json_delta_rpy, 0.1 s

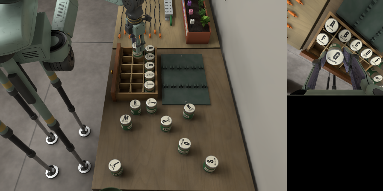R 587 68 154, 1 0 -100, 41 -91 0, 47. Base. Camera 481 -780 930, 8 57 -82, 98 -19 -3

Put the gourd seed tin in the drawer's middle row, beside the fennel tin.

{"arm": {"position": {"x": 0.0, "y": -0.1, "z": -10.4}, "rotation": {"roll": 0.2, "pitch": 0.1, "yaw": 0.0}, "grip": 0.36}}
